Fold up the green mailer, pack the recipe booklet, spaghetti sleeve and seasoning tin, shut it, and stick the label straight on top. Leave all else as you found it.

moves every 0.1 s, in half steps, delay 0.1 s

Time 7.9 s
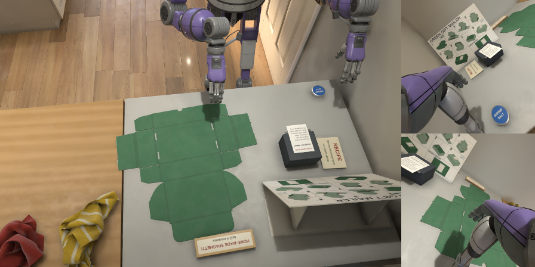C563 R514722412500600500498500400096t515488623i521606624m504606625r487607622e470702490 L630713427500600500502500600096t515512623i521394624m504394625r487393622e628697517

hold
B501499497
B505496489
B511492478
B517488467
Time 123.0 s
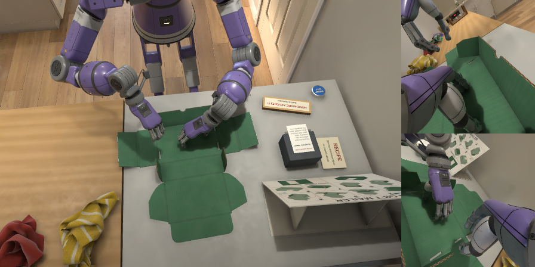C563 R454726366497600494572497430032t515523624i521570626m504570625r488570622e374702416 L490753374499600499596501527075t516500624i521409625m505410624r488408622e542716444

R494498454497464502500t500501500
R503504453497462502500i500501500
R507510452497462502500
R512512452497462502500
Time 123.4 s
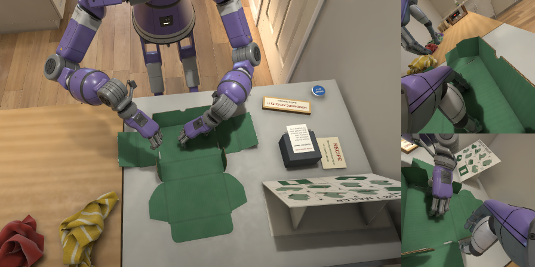C563 R454726357498600491588498452030t515524624i521569625m504570625r488569622e375698411 L490753374499600499596501527075t516500624i521409625m505410624r488408622e542716444

R512514452497462502500
R512514452498462501500
R512514452497462502500
R512512452497462502500
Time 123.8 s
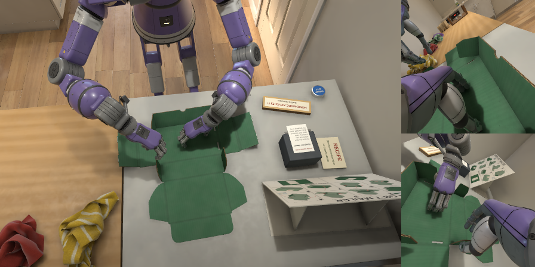C563 R456728347500599489598498479030t515525624i521569625m504570625r488569622e383696404 L490753374499600499596501527075t516500624i521409625m505410624r488408622e542716444

R513514454497464502500
R513514454497464502500
R511512455497464502500
R507508470497478502500
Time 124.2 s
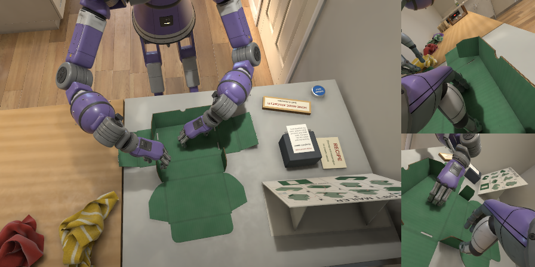C563 R458730338502599487600499506030t515525624i521569625m504570625r488569622e394692397 L490753374499600499596501527075t516500624i521409625m505410624r488408622e542716444

R503504486498492501500
hold
hold
R498530497t500502500i500498500m500497500r500498500
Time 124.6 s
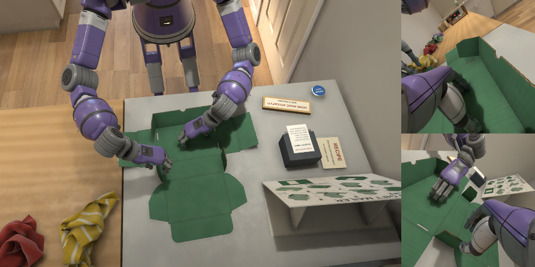C563 R459731335502599486599500513030t515525624i521569625m504570625r488569622e395691396 L490753374499600499596501527075t516500624i521409625m505410624r488408622e542716444

R498558497t500503500m500499500
R498570497t501508498i500496499m500498499
R497562495t500501500i500499500m500499500
R498542497t500505499i500497499m500497499
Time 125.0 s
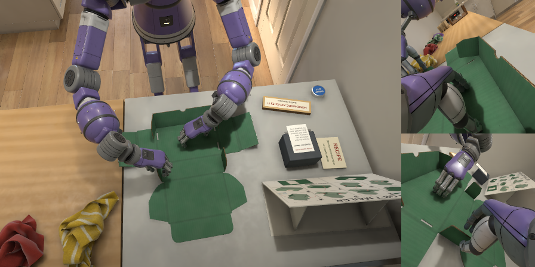C563 R458741335502599486599500513022t515530623i521566625m504567625r488568622e397695398 L490753374499600499596501527075t516500624i521409625m505410624r488408622e542716444

Rt500498500i500501500m500500501
Rt500497501i500501501
Rt500499501i500500501m500498500r500497500
Rt500502501i500496501m500494500r500495500
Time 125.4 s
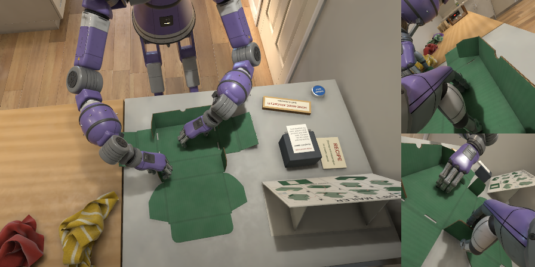C563 R458745335502599486599500513023t515529624i521567625m504567626r488568622e397696398 L490753374499600499596501527075t516500624i521409625m505410624r488408622e542716444

Rt500504500i500494500r500495500
Rt500505500i500494500m500495500r500495500
Rt500504500i500493500m500494500r500495500
Rt500504500i500494500m500494500r500495500
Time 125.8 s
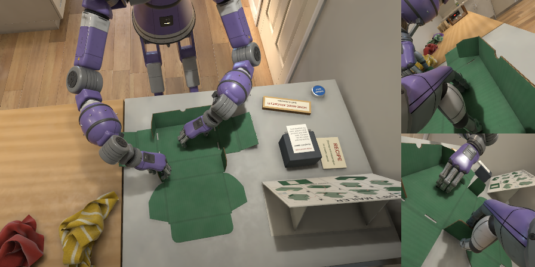C563 R458745335502599486599500513013t515533624i521560626m504560626r488561622e397696398 L490753374499600499596501527075t516500624i521409625m505410624r488408622e542716444

Rt500504500i500493500m500494500r500495500
Rt499504500i500493499m500494499r500495500
Rt499504500r500495500
Rt500501499i500498499m500499499r500494500
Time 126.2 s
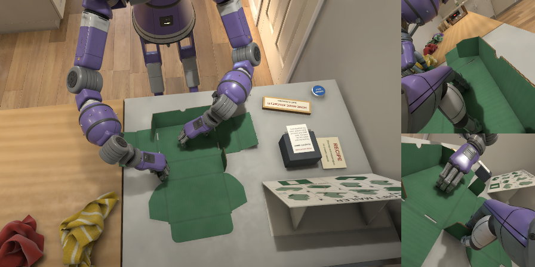C563 R458745335502599486599500513001t515536625i521552626m504553626r488555622e397696398 L490753374499600499596501527075t516500624i521409625m505410624r488408622e542716444

Rt501507497i499496498m500499499r500493500
Rt501512496i499493498m500497499
Rt501515495i499492497m500496498
R506496506497500499500
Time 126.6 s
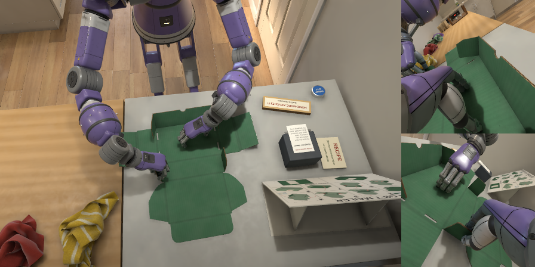C563 R458745335502599486599500513000t515538624i521552626m504553625r487548622e397696398 L490753374499600499596501527075t516500624i521409625m505410624r488408622e542716444

R511488517492500498500i499491497m501495498
R507482529486500497500
R498482537483500496500
R493486545483500496500t502513495i500491496
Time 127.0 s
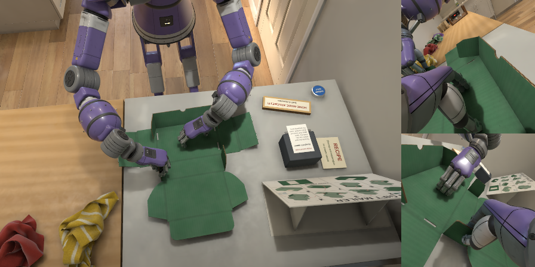C563 R459742339503597478599499513000t514538624i520551626m504552625r487548622e390699403 L490753374499600499596501527075t516500624i521409625m505410624r488408622e542716444

R492490550484500498500
R492500550486500497500r501498499e446506537
R491508549486498497500
R491516546489498498500t503515495i499493497m500497498
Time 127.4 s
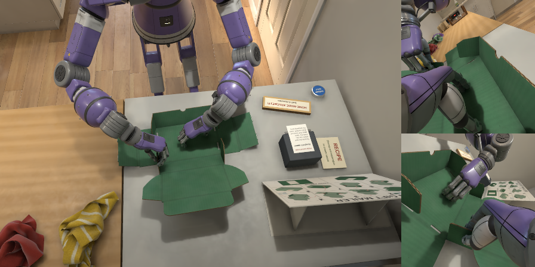C563 R458739347506593464599499512000t514537624i521550625m505551625r487548622e379700411 L490753374499600499596501527075t516500624i521409625m505410624r488408622e542716444

R492524543490500499500
R493530538492500498500
R493528530492500498500t506515495i500495498m500499500r501495497
R494528523494500499500
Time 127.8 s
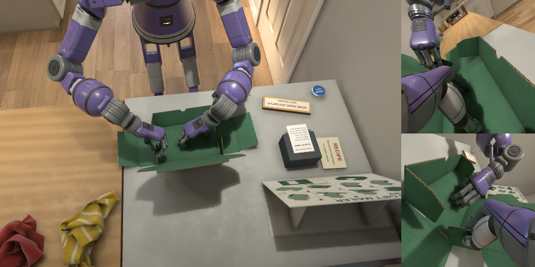C563 R457741355508589455599498514000t513537624i520550625m505551624r487550623e373702418 L490753374499600499596501527075t515500624i521409625m505410624r488408622e542716444

R495526518497500499500
hold
R498514501501502502500
hold
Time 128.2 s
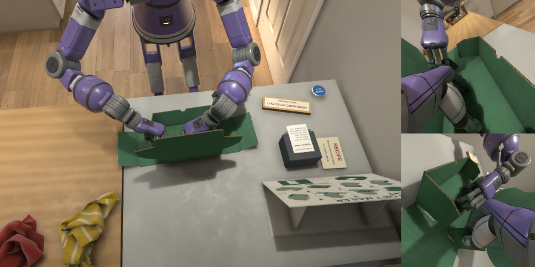C563 R456743358508587452599498514000t514537624i521551625m504551625r487550622e371703421 L490753374499600499596501527075t515500624i521409625m505410624r488408622e542716444

hold
L504524502
Rt506515495i500493498r501496498 L505512504
L504498502
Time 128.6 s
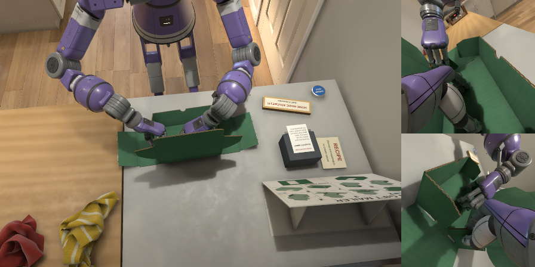C563 R457744358508587451599499513000t514538624i521551625m504551625r487550622e371703421 L490753374500600499596501527075t515499624i521408625m504409624r488408622e542716444

R496510498 L504482502
L513450506t500501500m501500500
L526422512m500499500
L526428512500502500500
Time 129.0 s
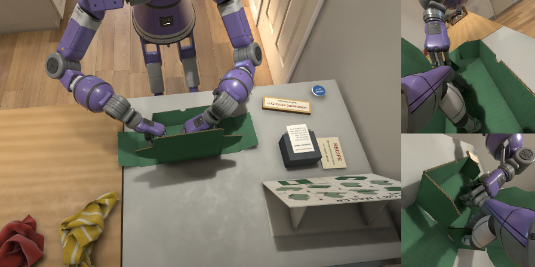C563 R456743358508587451599499513000t514538624i521551626m504551625r488550622e371703421 L493745375500600499596500527074t515498624i521409625m504409625r488408622e546714444

L513466506
L501494502
Rt507515495i499493497r500497498 L499502498
R499500498500500500500 L499500498500500500500
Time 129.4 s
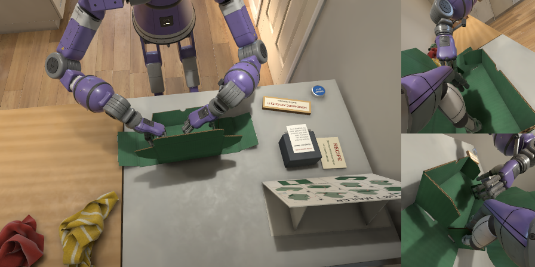C563 R456743358508587451599499513000t514538624i521551626m504551625r488550622e371703421 L495738377500600499596500526075t515498624i521409625m504408625r488408622e548712443

hold
hold
R500506500
hold
R498508501 L500506500
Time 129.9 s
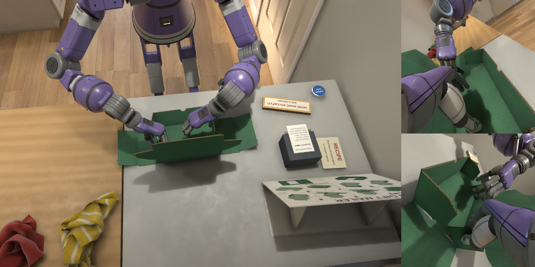C563 R456743358508587451599499514000t516538624i521552626m504552625r487550621e371703420 L495738376500600499596500526075t515498624i521409625m504408625r488408622e548712443

R498514504503500501500 L496516498
R498518504504500500500 L497510499503500501500
L510472505
R497514499 L529438512501500497500
